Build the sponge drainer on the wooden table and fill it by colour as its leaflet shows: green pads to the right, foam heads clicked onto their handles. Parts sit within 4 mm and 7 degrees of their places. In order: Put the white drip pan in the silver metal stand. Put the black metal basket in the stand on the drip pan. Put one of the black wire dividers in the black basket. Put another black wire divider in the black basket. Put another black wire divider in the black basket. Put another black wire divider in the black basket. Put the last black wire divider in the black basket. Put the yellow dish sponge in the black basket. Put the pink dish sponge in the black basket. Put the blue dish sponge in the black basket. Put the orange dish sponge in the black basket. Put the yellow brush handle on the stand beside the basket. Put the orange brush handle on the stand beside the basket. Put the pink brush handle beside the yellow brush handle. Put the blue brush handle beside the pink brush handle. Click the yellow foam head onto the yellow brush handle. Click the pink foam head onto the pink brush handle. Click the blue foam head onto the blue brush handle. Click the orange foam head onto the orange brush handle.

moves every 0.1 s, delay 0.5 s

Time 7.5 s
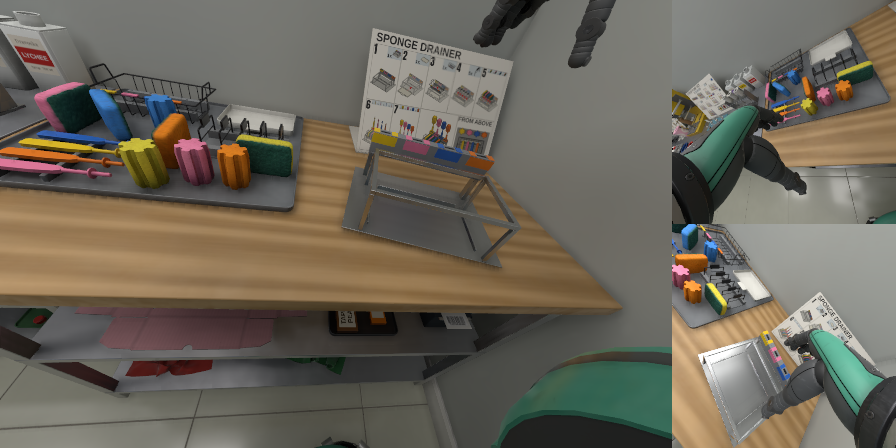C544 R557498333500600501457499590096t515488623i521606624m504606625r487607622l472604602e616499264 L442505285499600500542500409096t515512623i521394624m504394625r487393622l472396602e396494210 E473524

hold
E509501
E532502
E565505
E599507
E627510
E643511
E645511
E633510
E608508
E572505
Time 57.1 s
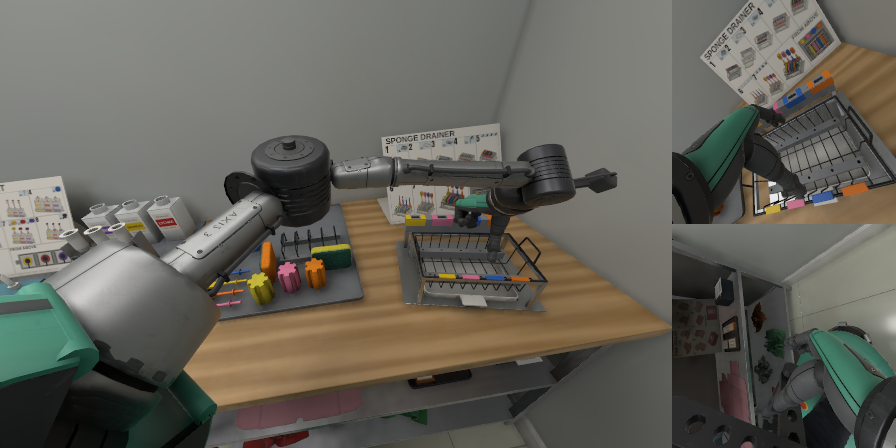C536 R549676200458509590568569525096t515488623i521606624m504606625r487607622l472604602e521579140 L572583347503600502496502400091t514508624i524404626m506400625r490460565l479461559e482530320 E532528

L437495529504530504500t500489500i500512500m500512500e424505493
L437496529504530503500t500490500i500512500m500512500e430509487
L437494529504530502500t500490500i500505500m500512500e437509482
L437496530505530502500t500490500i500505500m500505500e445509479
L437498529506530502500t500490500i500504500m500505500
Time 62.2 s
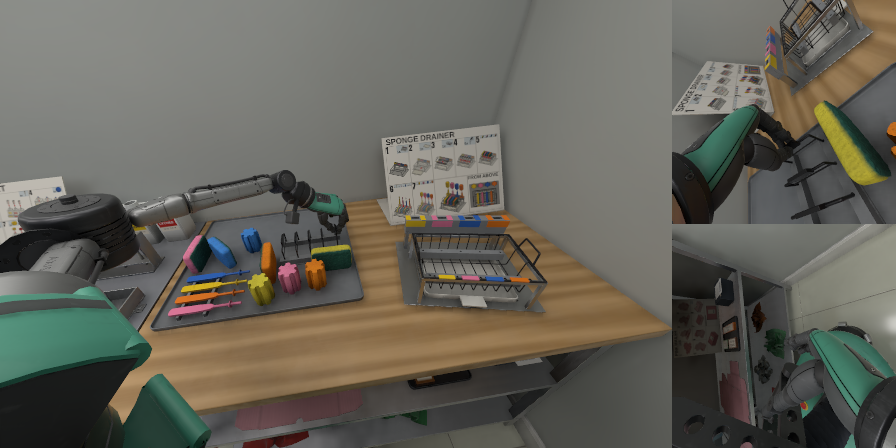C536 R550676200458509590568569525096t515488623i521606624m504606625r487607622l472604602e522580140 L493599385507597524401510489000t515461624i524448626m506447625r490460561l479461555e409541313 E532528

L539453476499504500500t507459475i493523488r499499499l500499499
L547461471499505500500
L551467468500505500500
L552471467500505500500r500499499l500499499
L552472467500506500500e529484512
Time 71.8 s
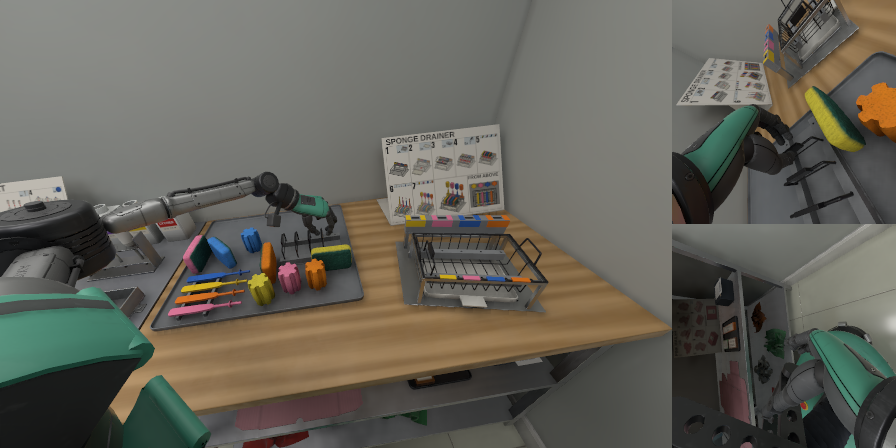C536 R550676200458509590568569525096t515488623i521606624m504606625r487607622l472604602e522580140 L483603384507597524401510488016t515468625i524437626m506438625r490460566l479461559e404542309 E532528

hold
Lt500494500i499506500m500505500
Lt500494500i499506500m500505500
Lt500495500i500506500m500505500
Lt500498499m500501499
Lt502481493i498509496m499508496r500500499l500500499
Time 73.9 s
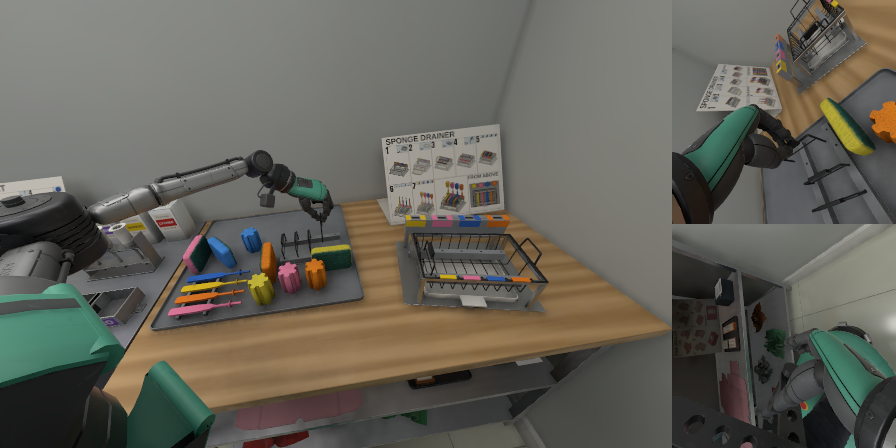C536 R550676200458509590568569525096t515488623i521606624m504606625r487607622l472604602e522580140 L484583384507597524401510489000t515459624i524447626m507445625r490459557l479459552e403538308 E532528

L560492472500505500500
L560494471500505500500
L561494472500505500500e535491517
L561494472500505499500e539490516
L561494472500505499500e541491514
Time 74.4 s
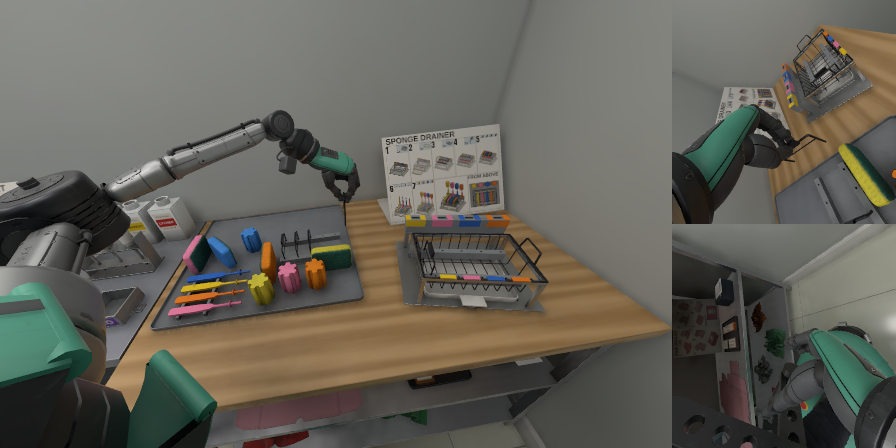C536 R549676200458509590568569525096t515488623i521606624m504606625r487607622l472604602e522579140 L507568373508597523400509497000t515459624i524447626m507445625r490458556l478459551e411534315 E532528

L561494472500505499500e544492512
L559500473500505500500e547494510
L555510475501505500500e545498507
L541527480501504500500e532504504
L522543489
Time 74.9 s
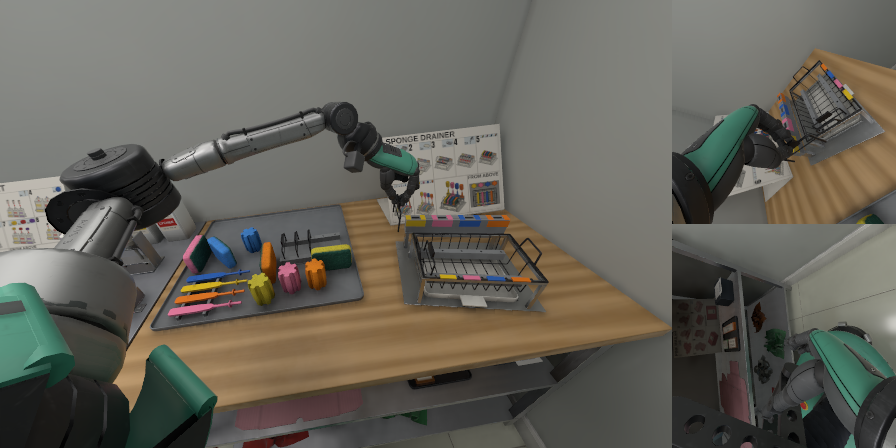C536 R550676200458509590568569525096t515488623i521606624m504606625r487607622l472604602e522580140 L538566359510597522401509506000t515459624i524447626m507445625r490458556l478459551e430530323 E532528

L506548497
L500540500
L499524500
L499510500
L499502500
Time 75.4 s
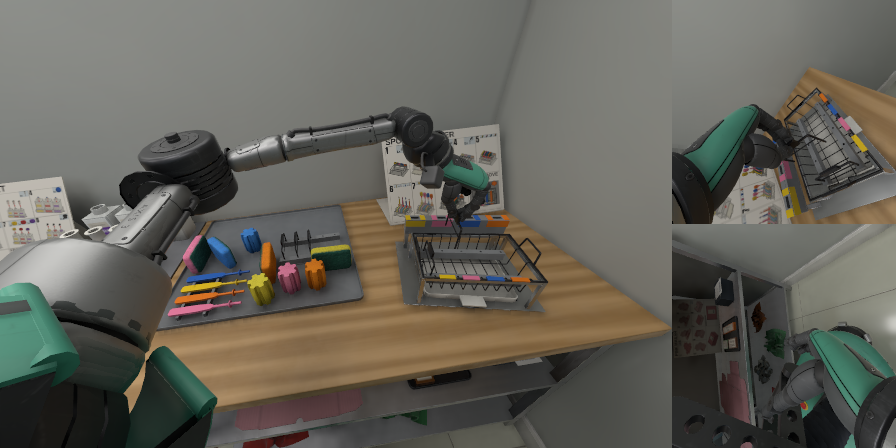C536 R549676200458509590568569525096t515488623i521606624m504606625r487607622l472604602e521580140 L561574348511597522401508513000t515459624i524447626m507445625r490458556l478459551e449530327 E532528

hold
hold
hold
Lt508458474r500499499
hold
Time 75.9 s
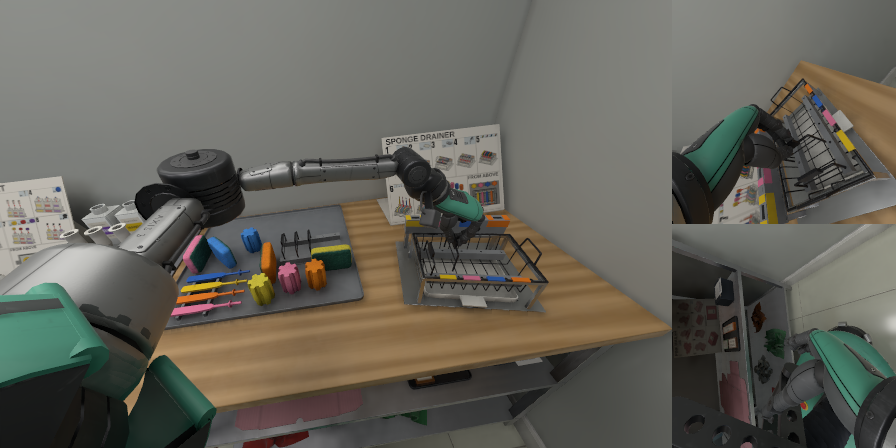C536 R549676200458509590568569525096t515488623i521606624m504606625r487607622l472604602e522580140 L561586348512597522401509513000t515459624i524447626m507445625r490458556l478459551e449535327 E532528

hold
L499503499501497498500
L499506498501496496500
L499506498
L499503499500499499500
L500503500
L500503500
L500504500
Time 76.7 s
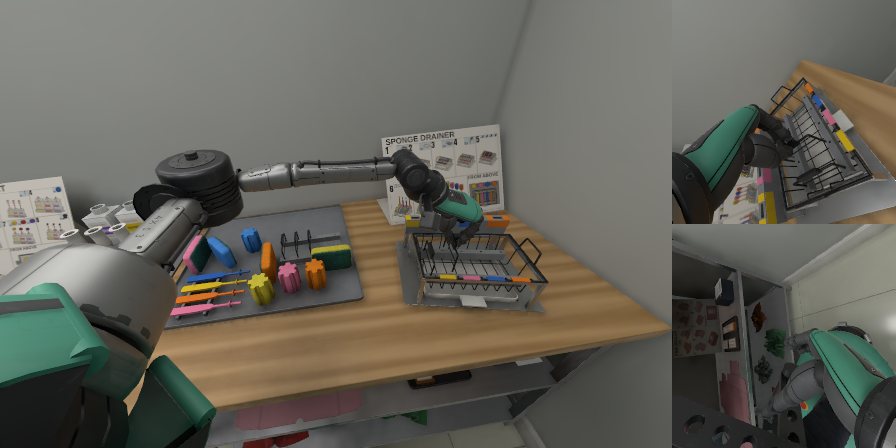C536 R549676200458509590568569525096t515488623i521606624m504606625r487607622l472604602e522580140 L561587347513596523401511510000t515459624i524447626m507445625r490457556l478459551e448535327 E532528

L500504500
hold
L500501500
hold
hold
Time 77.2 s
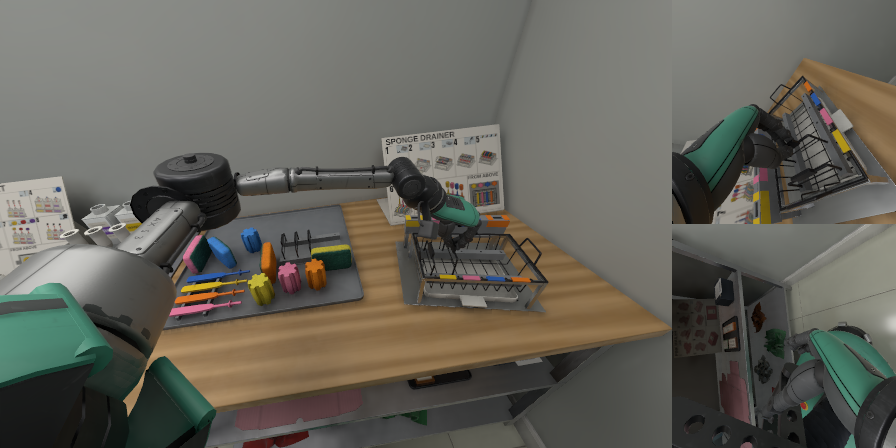C536 R549676200458509590568569525096t515488623i521606624m504606625r487607622l472604602e522580140 L561589347514596523401512509000t515459624i524447626m507445625r490457556l478459551e447536327 E532528

L500503500e500497500
L500507500
L500509500
L500508500
L500505500
hold
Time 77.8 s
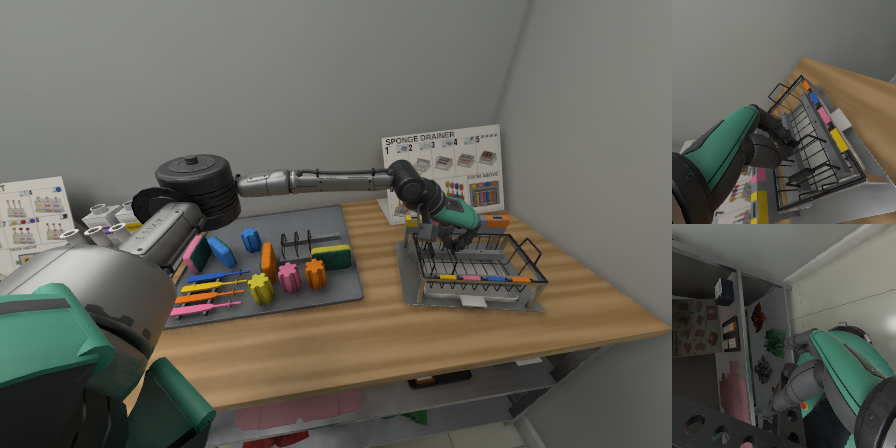C536 R549676200458509590568569525096t515488623i521606624m504606625r487607622l472604602e522580140 L561590347514596523401512509000t515459624i524447626m507445625r490457556l478459551e447536327 E532528

hold
Lt504477490i497512495m499511495
Lt501500500i500501500m500501500
Lt500501500i500499500m500499500
Lt500501500i500498500m499498500
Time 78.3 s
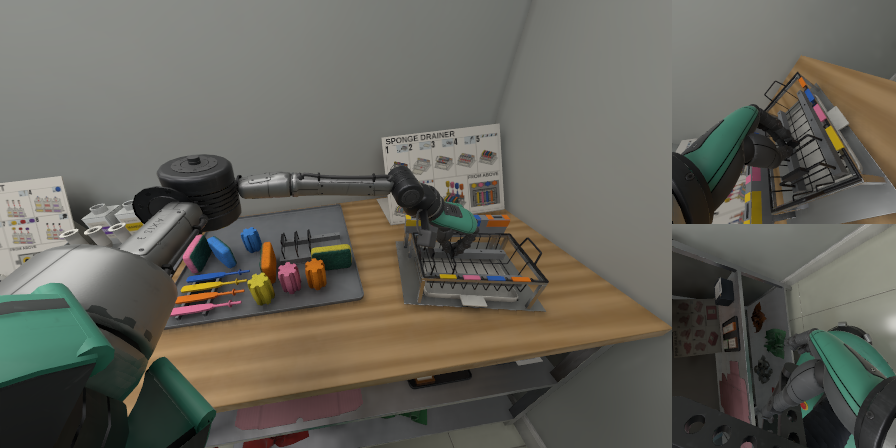C536 R549676200458509590568569525096t515488623i521606624m504606625r487607622l472604602e522579140 L561593347514596523401512509000t515459624i524447626m507445625r490457556l478459551e448537327 E532528

Lt500501499i500498499m500498499
Lt500502499i500497499m500498499
Lt500506500i499494500m500494500r500501504l500500502
Lt500505500i499496500m499495500l500501503
Lt500503500m499498500r500502507l501502506
Lm500501500
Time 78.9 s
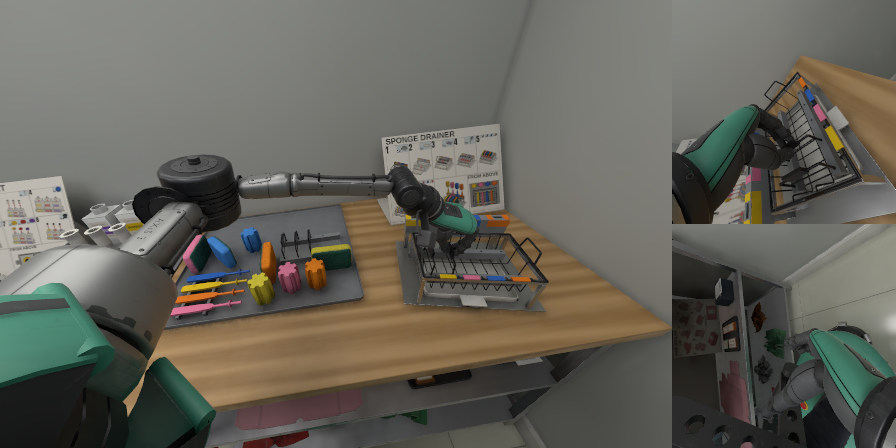C536 R549676200458509590568569525096t515488623i521606624m504606625r487607622l472604602e522579140 L561593347514596523401512509003t515462625i524445626m507443625r490457556l478459551e448537327 E532528

L500494500t501499500r500500503l500500503
L500485500r500500502l500500502
L500472500r500500502l500500502
L500460500500499500500
L487463505r500500502
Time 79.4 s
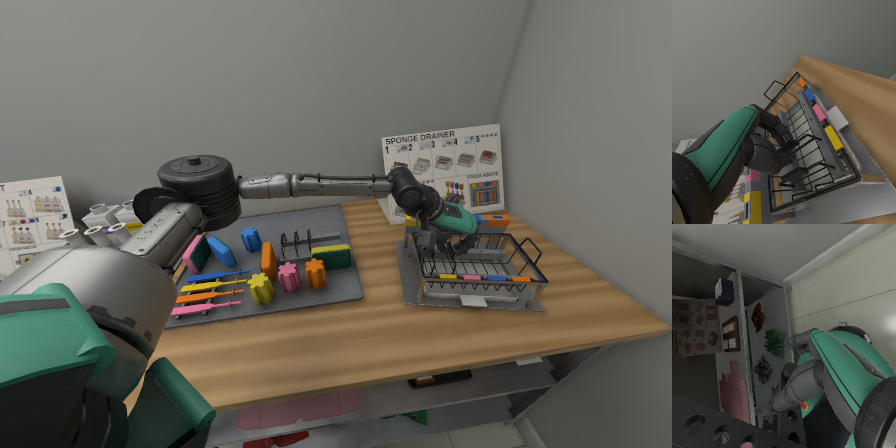C536 R549676200458509590568569525096t515488623i521606624m504606625r487607622l472604602e522579140 L561593347514596523401512509013t514467624i523440625m506438625r490459562l479460556e448537327 E532528

L465477514500497500500e468491495
L446495522499496500500e454499492
L438504525499496501500e449504488
L436510526499496501500e450510485
L436511526499496501500e453509482
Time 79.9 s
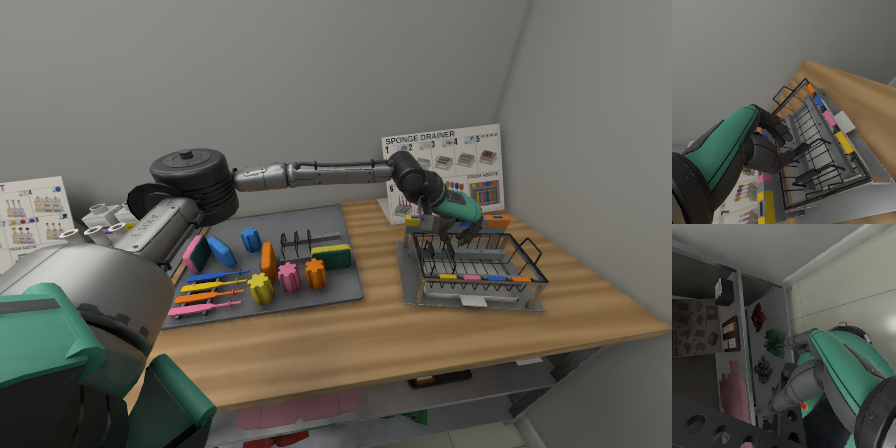C536 R549676200458509590568569525096t515488623i521606624m504606625r487607622l472604602e522579140 L560581347514596524401513508012t515466624i523440625m507439625r490459565l479461559e445533327 E532528

L436512525499496501500e457509480
L437510525500496502500e462507479
L437510525500496502500e465506478
L437511525499496501500
L437511526499496501500
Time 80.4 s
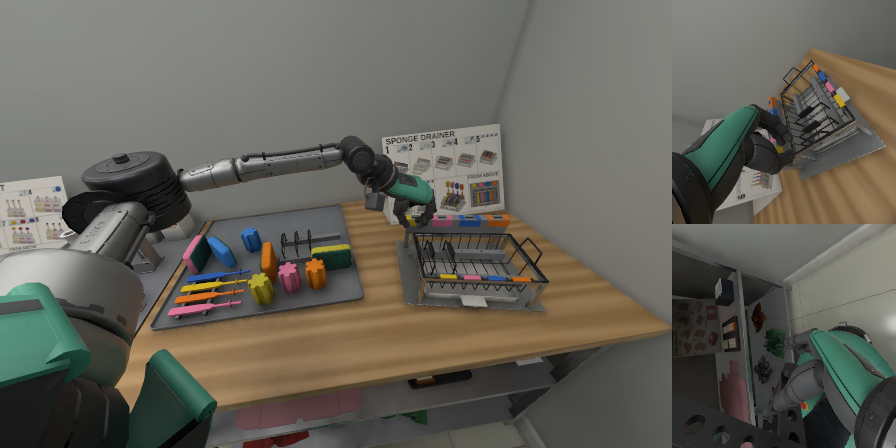C536 R550676200458509590568569525096t515488623i521606624m504606625r487607622l472604602e522579140 L533580358513596524401512502012t515466624i523440625m507439625r490459566l479460559e421535320 E532528

L437509526500496501500
L439511524500496501500
L443513523499496501500
L456517518499497501500
L475521511
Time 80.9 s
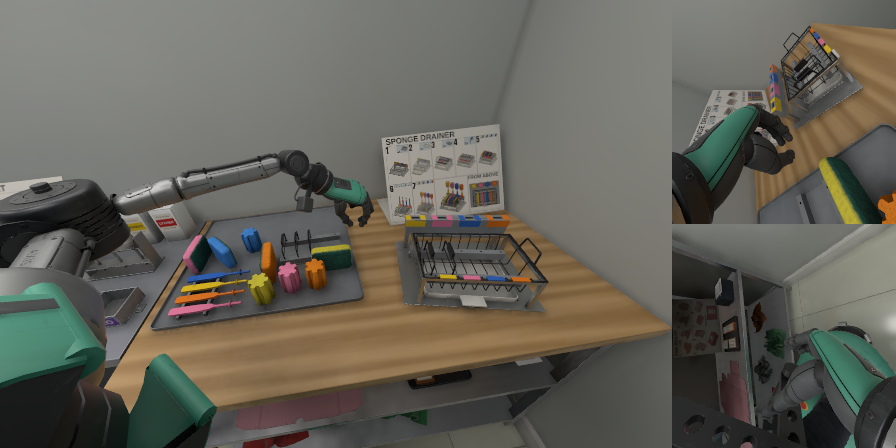C536 R549676200458509590568569525096t515488623i521606624m504606625r487607622l472604602e522579140 L501585371510597524401511495012t515466624i523440625m507439625r490459566l479460559e404538309 E532528

L490519504
L498510501
hold
hold
hold
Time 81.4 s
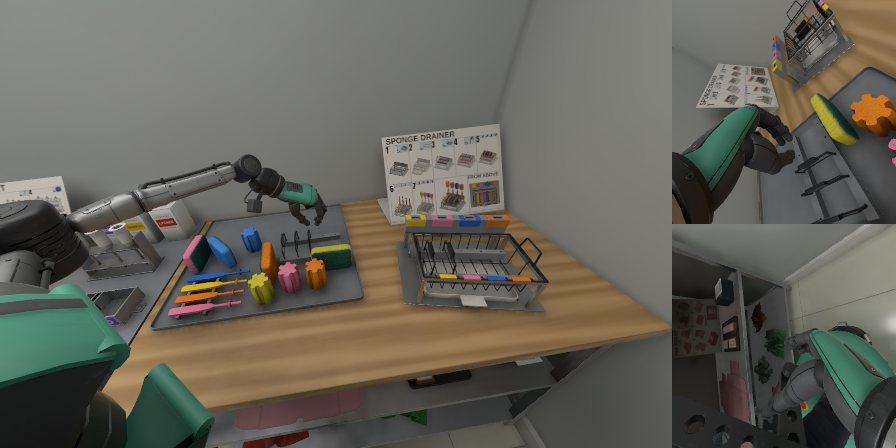C536 R550676200458509590568569525096t515488623i521606624m504606625r487607622l472604602e522579140 L474592382507597524401510489012t515466624i523440625m507439625r490459566l479460559e398540303 E532528

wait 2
L501510500t500502500i500498500m500498500
L501518500
L500520500
L500514500
L500508500
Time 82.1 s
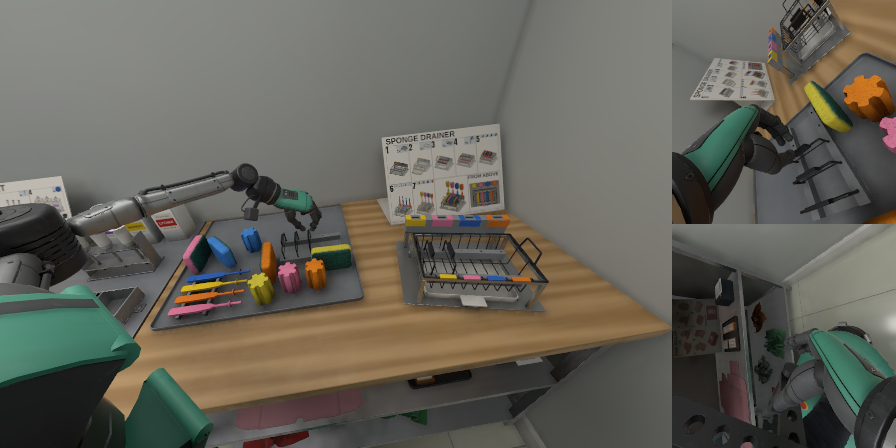C536 R549676200458509590568569525096t515488623i521606624m504606625r487607622l472604602e522579140 L473596383507597524401510489012t515466624i523440625m507439625r490459566l479460559e398540303 E532528

hold
hold
hold
Lt500496500i500504500m499504500
hold
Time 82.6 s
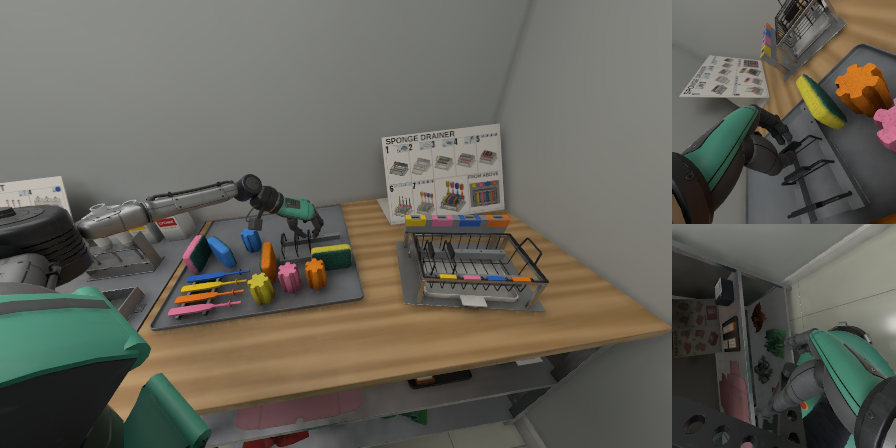C536 R549676200458509590568569525096t515488623i521606624m504606625r487607622l472604602e522579140 L473604383507597523401510489016t515468624i523438625m507437625r490459566l479460559e399541304 E532528

Lt500496500i500505500m500504500
Lt500496500i500505500m500504500
Li500505500m500504500
Lt500497500i500505500m500505500
Lt500501500i500501500m500505500
Lt500499500i500501500m501500500
Lt502482493i498508496m499506496r500500498l500500499
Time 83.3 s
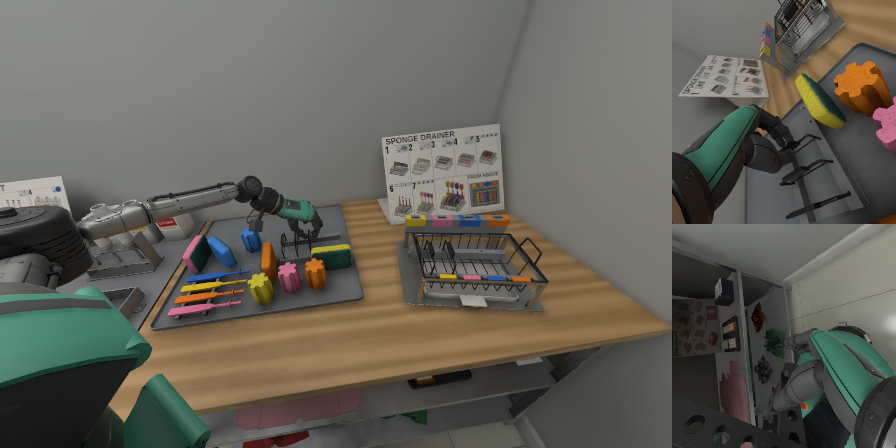C536 R549676200458509590568569525096t515488623i521606624m504606625r487607622l472604602e522579140 L473604383507597523401510489007t515464624i523442625m506442625r490459566l479460559e399541304 E532528

Lt504466484i496517493m499513492r500500497l500500497
Lt506458474i495522488m498520487l501500497
Lt506460475r500500497
L500496500t506460475i495523488r500500497l501499498
L500491500t506460476l500500498
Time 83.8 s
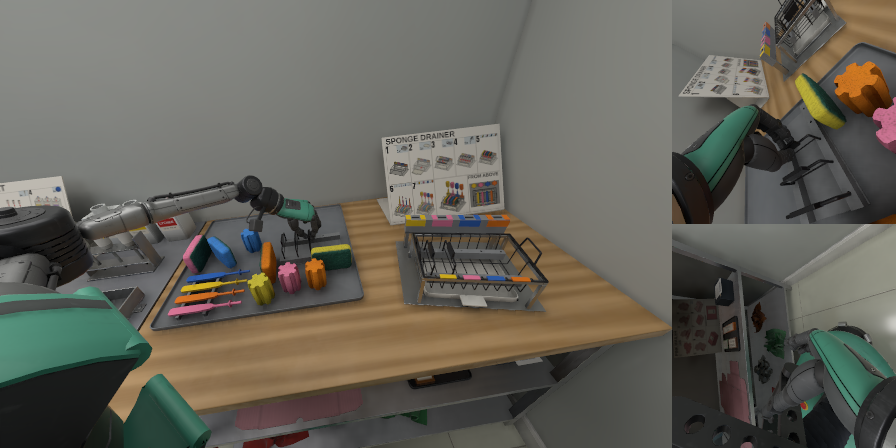C536 R549676200458509590568569525096t515488623i521606624m504606625r487607622l472604602e522580140 L473604383507597524401510489003t515464625i524446626m507446625r490459566l479461559e399541304 E532528

L500483500m498520488r500500497l500500498
L500475500l500500498
L500465499
L501453500r500499497l500499498
L508447497500501500500
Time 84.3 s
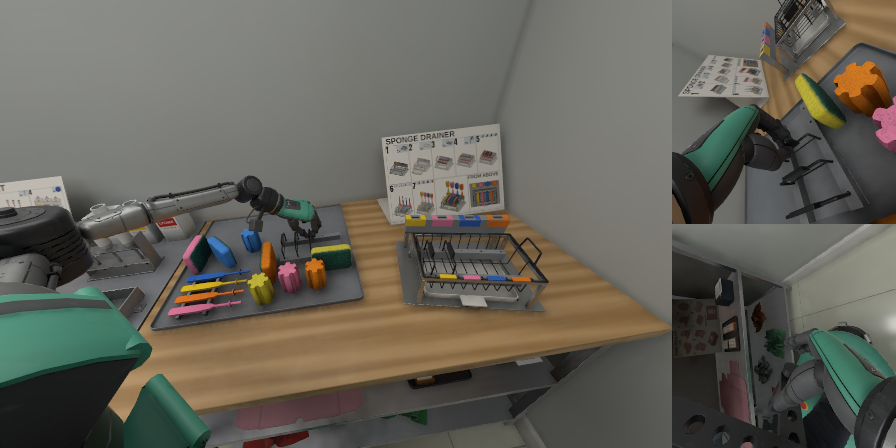C536 R549676200458509590568569525096t515488623i521606624m504606625r487607622l472604602e522579140 L473603383507597523401510489000t515460623i523447625m506446624r490460562l479460555e399541304 E532528

L520445493500502500500
L536455487500503500500e510490512
L550469482500504501500r500499499l500499499e516490516
L560482478500504501500e521491519
L563492477500504500500e525495521
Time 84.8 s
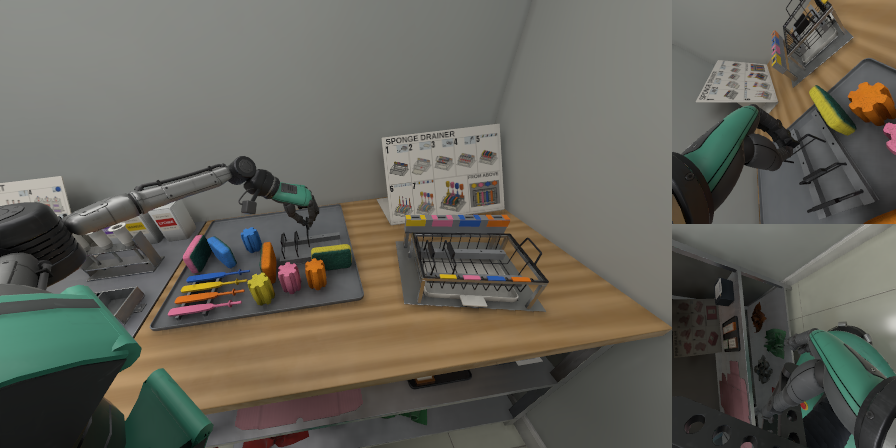C536 R549676200458509590568569525096t515488623i521606624m504606625r487607622l472604602e522579140 L473586383507597524401510489000t515460623i524447625m507446625r490459558l478459552e398539303 E532528

L564494477500504499500e527493521
L564496476500504500500
L564495477500504500500
L564494477500504499500
L563495477500504499500e542490518
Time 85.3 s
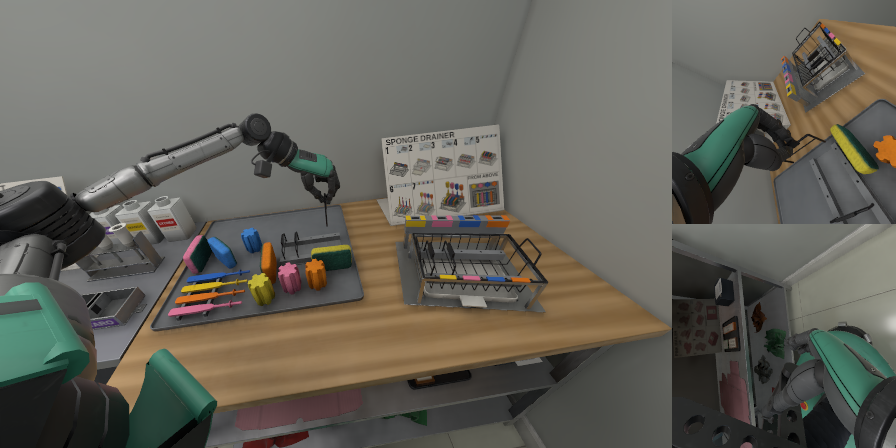C536 R550676200458509590568569525096t515488623i521606624m504606625r487607622l472604602e522580140 L495569375507597523401509494000t515460623i524447625m507446625r490458556l478458551e406535311 E532528

L563495476500504500500e546489516
L564495476501504500500e548489513
L564497477501504500500e551491510
L562502478500504499500
L560512479500504499500
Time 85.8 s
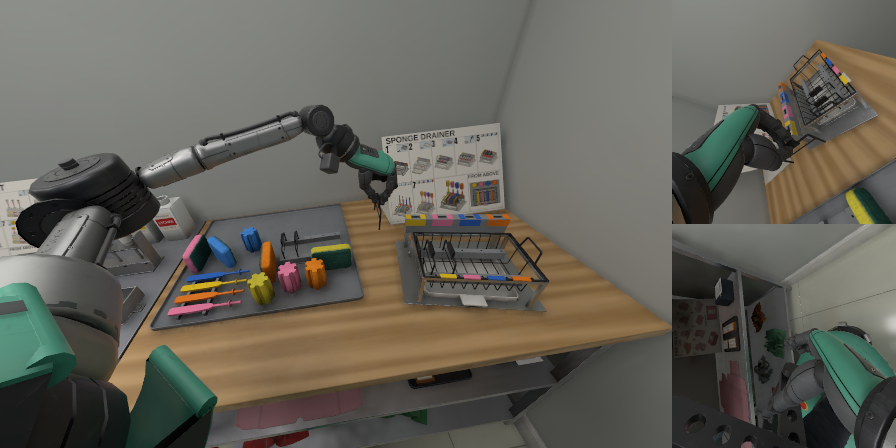C536 R549676200458509590568569525096t515488623i521606624m504606625r487607622l472604602e522579140 L527566363509597522400509501000t515460623i524447625m507446625r490458556l478458551e425531321 E532528

L550528482500503499500
L536541487501503499500e532514501
L519545493e518515501
L507538498
L500524500
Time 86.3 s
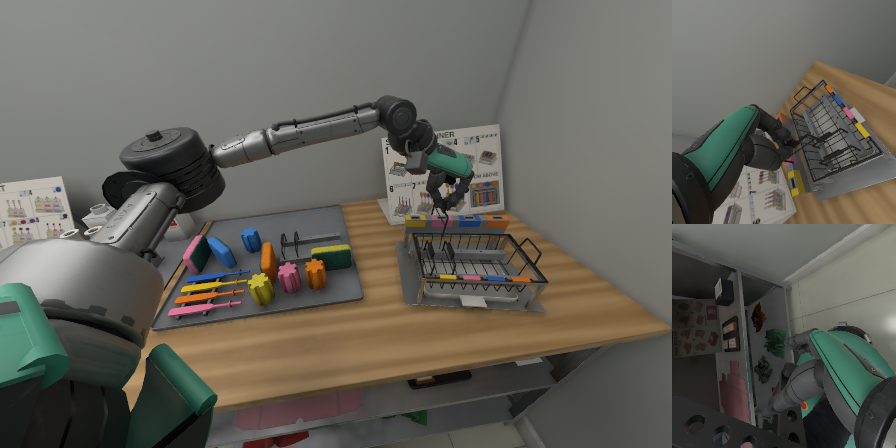C536 R549676200458509590568569525096t515488623i521606624m504606625r487607622l472604602e522580140 L559567351510597522401508508000t515460623i524447625m507446625r490458556l478458551e451528326 E532528

L499511500500501500500
hold
hold
hold
L499503499500499498500
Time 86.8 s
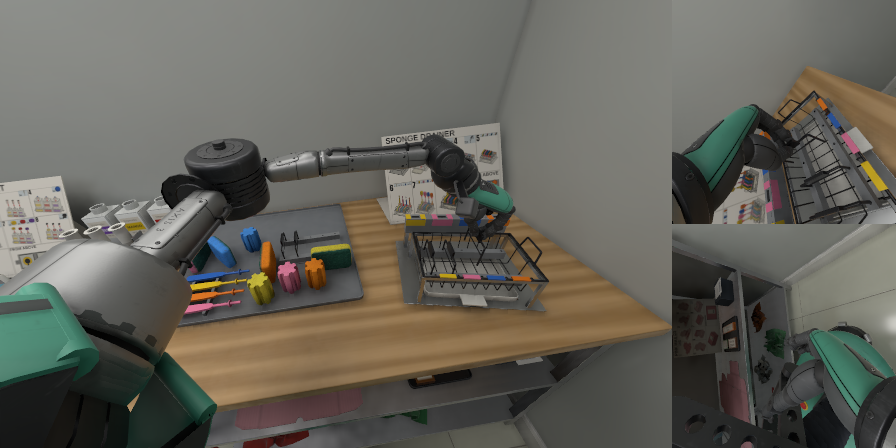C536 R549676200458509590568569525096t515488623i521606624m504606625r487607622l472604602e522579140 L572584346511597522401509512000t515460623i524447625m507446625r490458556l478458551e460534326 E532528

L498505498499499496500
L498505499
L499503500
L501502500t507461476r499499499
L501503500
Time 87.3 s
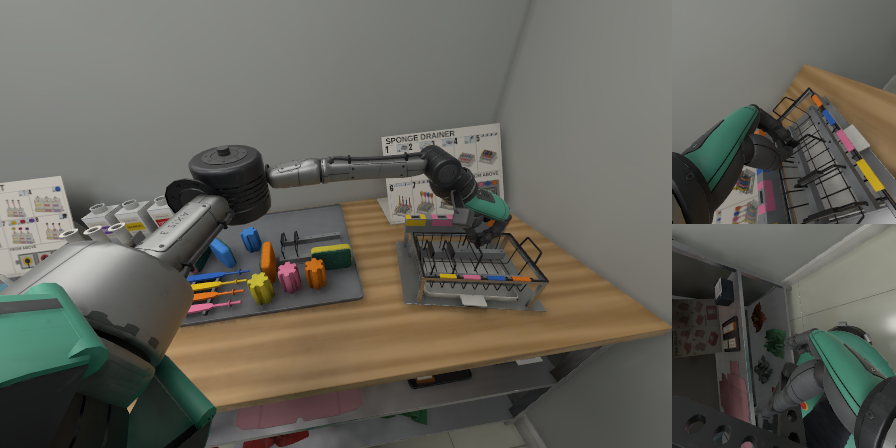C536 R549676200458509590568569525096t515488623i521606624m504606625r487607622l472604602e522579140 L572586346512597522401509512000t515460623i524447625m507446625r490458556l478458551e460535327 E532528

L500504500
L499505500
hold
hold
hold
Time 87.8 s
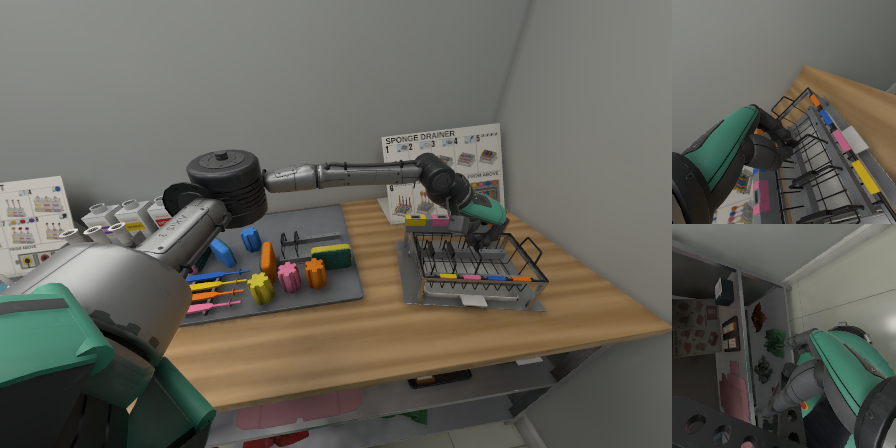C536 R549676200458509590568569525096t515488623i521606624m504606625r487607622l472604602e522579140 L572588345514597521401512512000t515460623i524447625m507446625r490457556l478458551e459536327 E532528

L500503500
L500507500
L500509500
L500508500
L500505500
hold
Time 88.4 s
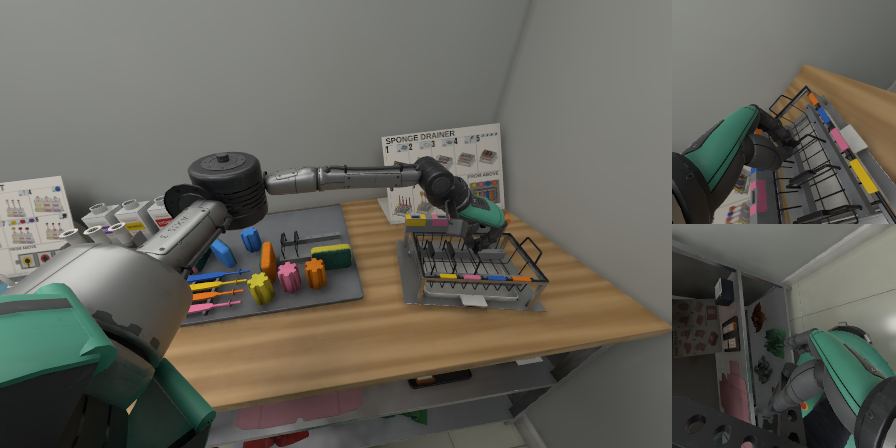C536 R549676200458509590568569525096t515488623i521606624m504606625r487607622l472604602e522579140 L572589345514597521401512512000t515460623i524447625m507446625r490457556l478458551e459537327 E532528

hold
Lt505469484i496518491m498516491
Lt502489496i499506497m499506497
Lt500501500i501500500m500499500
Lt500501500i501499500
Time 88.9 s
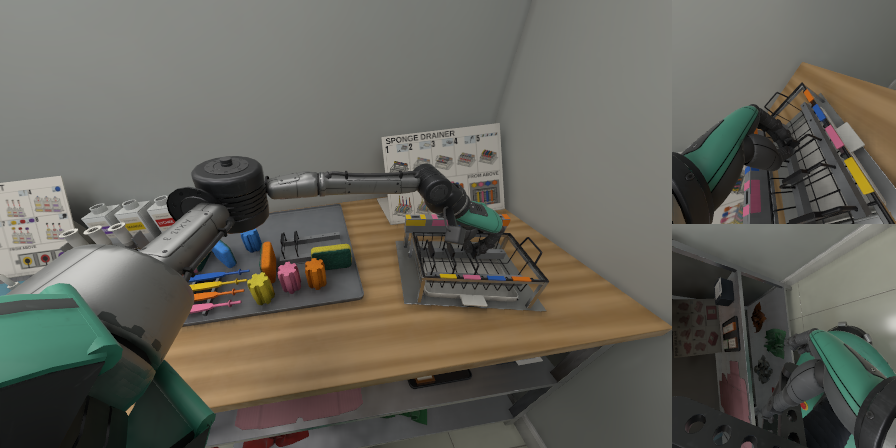C536 R549676200458509590568569525096t515488623i521606624m504606625r487607622l472604602e522579140 L572593345514597521401512512000t515460623i524447625m507446625r490457556l478458551e459538327 E532528

Lt500501500i500498500m500498500
Lt500501500i500498500m500498500
Lt500504500i501494500m500495500r500501501l500501501
Lt500505500i500495500r500501502
Lt500503500i500497500m500498500r500500505l501502505
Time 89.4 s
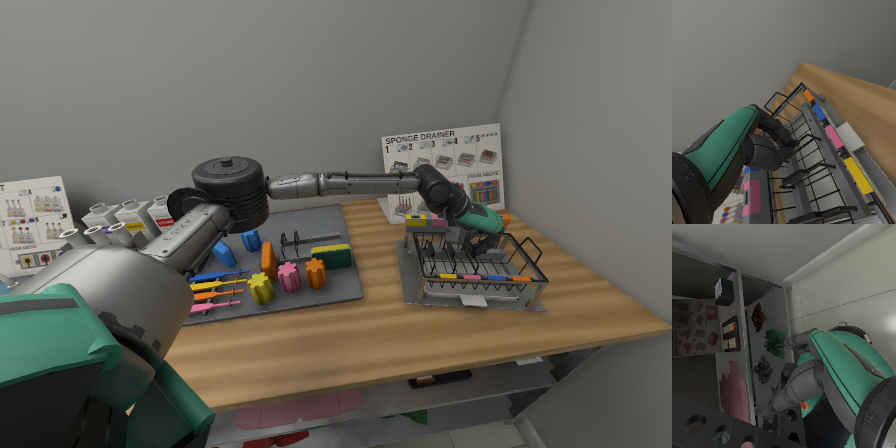C536 R549676200458509590568569525096t515488623i521606624m504606625r487607622l472604602e522579140 L572593345514597521401512512002t515462624i524446626m507445625r490457556l478458551e459538327 E532528

Lr500501504l501501503
L500498500r500501507l501501506
L500490500
L500479500r500501504l500501504
L500467500r500500502e498484499
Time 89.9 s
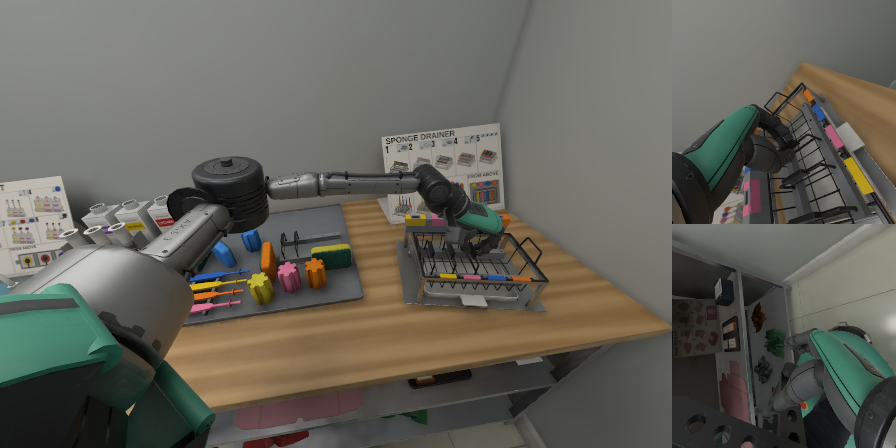C536 R549676200458509590568569525096t515488623i521606624m504606625r487607622l472604602e522579140 L572593346514597521401512512012t515467624i524440626m507440625r490458557l478459552e459538327 E532528

L497461500r500500501e496481499
L479468506500498500500e480485500
L458484513499497500500e460494500
L443497520499496500500
L439504521500496501500
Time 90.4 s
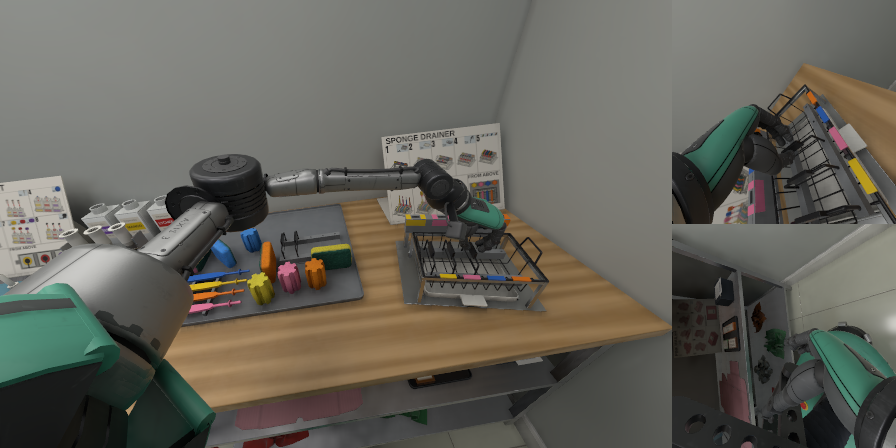C536 R549676200458509590568569525096t515488623i521606624m504606625r487607622l472604602e522579140 L572588346515597521401512512012t515467624i524440626m507440625r490460565l478461559e458535327 E532528

L438508520500496501500
L438508520500497501500
L437509520500497501500e452505484
L437509521500496501500
L437508521499496501500
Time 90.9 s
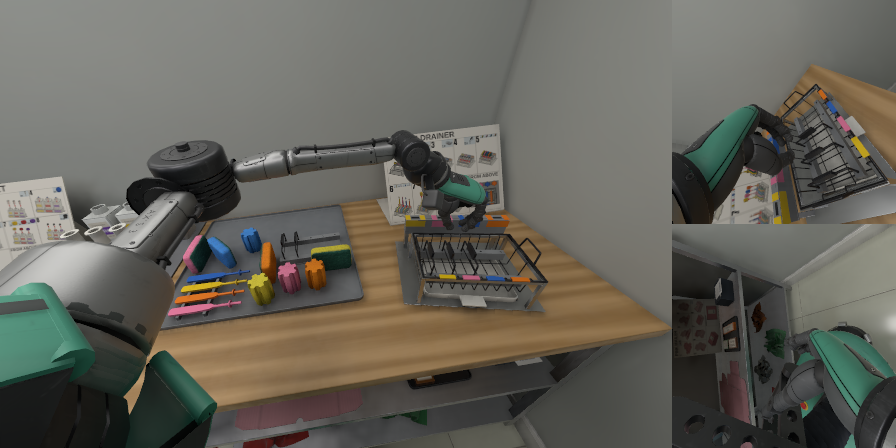C536 R550676200458509590568569525096t515488623i521606624m504606625r487607622l472604602e522580140 L555578351514597521401513508012t515467624i524440626m507440625r490460566l478461560e440533326 E532528

L438509520499496501500
L439508520500497501500
L439509520500497501500
L438508521500496501500
L438508520500496501500
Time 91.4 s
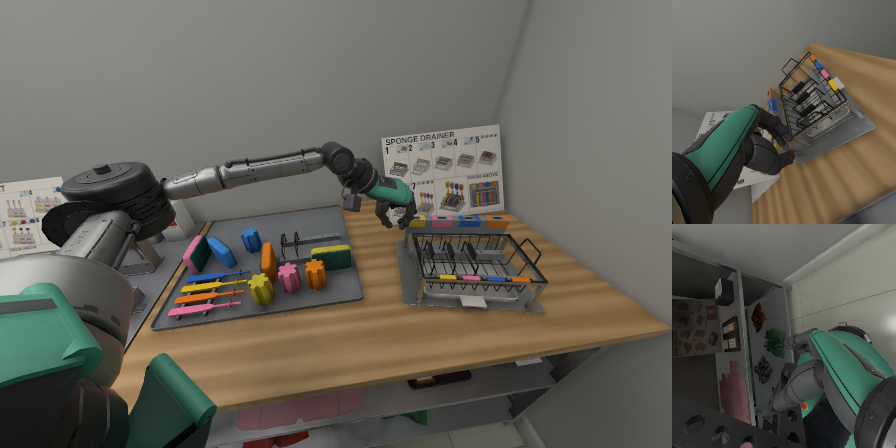C536 R550676200458509590568569525096t515488623i521606624m504606625r487607622l472604602e522580140 L524582362512597523401512501012t515467624i524440626m507440625r490460566l478461560e416537318 E532528

L438508520500496501500
L440508520500497501500
L444510519500497501500
L451513516500497501500
L467518511
